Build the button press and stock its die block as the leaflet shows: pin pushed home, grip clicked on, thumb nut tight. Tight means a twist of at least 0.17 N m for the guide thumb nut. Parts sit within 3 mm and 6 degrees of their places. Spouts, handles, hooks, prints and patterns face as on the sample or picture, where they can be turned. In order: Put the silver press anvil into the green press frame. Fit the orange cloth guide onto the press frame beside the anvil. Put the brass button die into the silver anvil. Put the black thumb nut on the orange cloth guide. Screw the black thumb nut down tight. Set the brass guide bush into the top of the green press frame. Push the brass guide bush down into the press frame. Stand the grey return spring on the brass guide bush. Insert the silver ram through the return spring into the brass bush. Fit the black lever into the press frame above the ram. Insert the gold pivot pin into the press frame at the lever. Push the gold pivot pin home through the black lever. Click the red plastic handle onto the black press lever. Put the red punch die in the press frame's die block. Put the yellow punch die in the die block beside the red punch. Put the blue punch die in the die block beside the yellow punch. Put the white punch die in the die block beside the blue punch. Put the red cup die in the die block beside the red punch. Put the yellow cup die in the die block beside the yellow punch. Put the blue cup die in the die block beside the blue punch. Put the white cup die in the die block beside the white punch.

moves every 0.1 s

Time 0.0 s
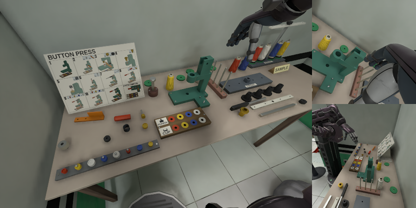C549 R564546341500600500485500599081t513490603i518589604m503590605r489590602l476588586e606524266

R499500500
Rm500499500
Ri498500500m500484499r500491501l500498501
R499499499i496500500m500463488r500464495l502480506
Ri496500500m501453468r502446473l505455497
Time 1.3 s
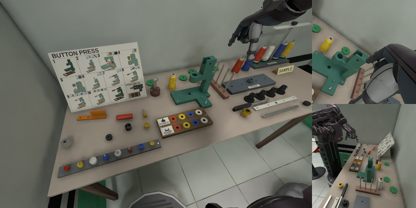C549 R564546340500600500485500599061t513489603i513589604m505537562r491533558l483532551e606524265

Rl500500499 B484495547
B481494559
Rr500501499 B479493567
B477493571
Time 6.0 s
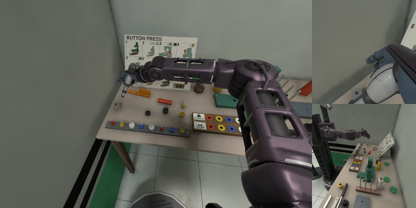C549 R463591350435571472460500592061t513490603i513589604m505537562r492534556l482532550e562553313

R499510502500503500500t500512501i500489501
R500518504500506500500t500514501i500485501
R500524506500509500500t500512500i500487500
R500527507500512500500t500502500i500498500
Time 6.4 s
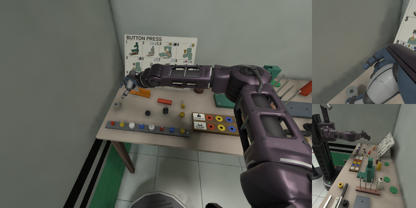C549 R464599352433571478469500595037t513505605i513572605m505537562r492534556l482532550e562557313

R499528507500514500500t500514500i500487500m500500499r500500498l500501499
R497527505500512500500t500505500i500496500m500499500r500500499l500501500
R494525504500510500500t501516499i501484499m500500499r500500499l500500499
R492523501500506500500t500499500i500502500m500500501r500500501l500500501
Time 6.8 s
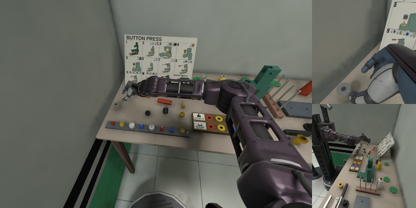C549 R462610355430571488484501599021t513516604i513561605m505536562r492534555l482533550e559569312

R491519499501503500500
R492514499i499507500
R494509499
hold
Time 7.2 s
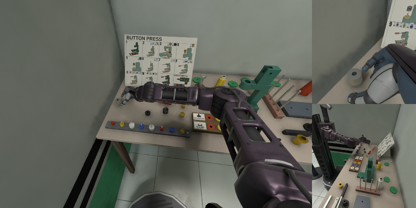C549 R460615355430571490485500599029t513511605i513568605m505537563r492534556l482533550e556575312

hold
hold
R501497503
R503494509e499490503
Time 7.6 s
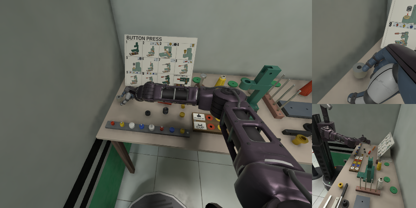C549 R460615356430571490486500599029t513511605i512568605m505537563r492534556l482533550e556575312

R505490516e499483504
R506488521
R505490522
R502496520
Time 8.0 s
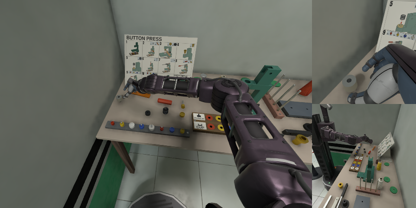C549 R462611364430571490485500599029t513511605i512568605m505537563r492534556l482533550e555568314

R497504513
R494509507
R494511501
R494509499
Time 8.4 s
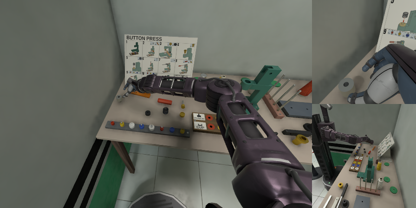C549 R461615367430571490485500599029t513511605i512568605m505537563r492534556l482533550e551569314

hold
hold
hold
R497502499
R494506499
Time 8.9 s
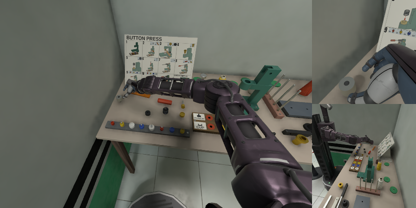C549 R460616367430571490486500599029t513511605i512568605m505537563r492534556l482533550e550570314

R490510499
R487512499
R485513499
R486512499
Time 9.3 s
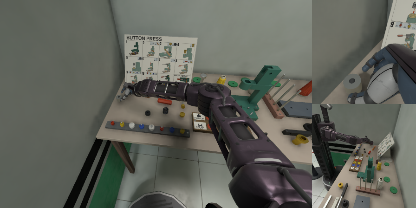C549 R455621367430571490485500599029t513511605i512568605m505537563r492534556l482533550e545573314

R489509498
R493506498
hold
hold
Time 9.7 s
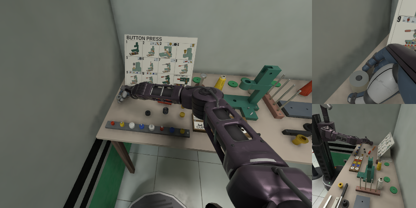C549 R452624367430571490485500599029t513511605i512568605m505537563r492534556l482533550e541576313

hold
Rt500506500i500495500
hold
Ri500495500
Rt500505500i500495500
